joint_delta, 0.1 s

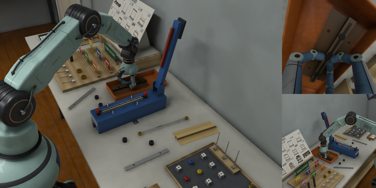R joints -25 52 74 -3 47 -60, 530 267 9, -1 2 -100, 6 100 2, 12, tips 0 -21 132, 8 7 131, -7 7 131. Torso joints 268. Base. Camera 13 -769 863, 39 68 -62, 87 -49 0

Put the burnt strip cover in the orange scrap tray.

R500504499500497500488t500506496i497496497m504495496
